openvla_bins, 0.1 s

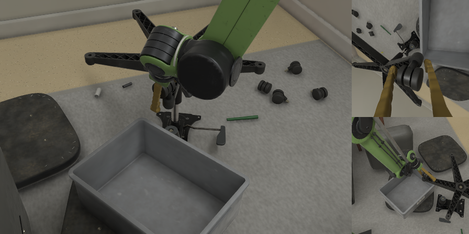R -29 -64 1022, -2 26 97, -50 83 -23, 80. Camera 981, 1 -75 -66

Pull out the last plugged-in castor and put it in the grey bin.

128 128 128 128 128 128 105
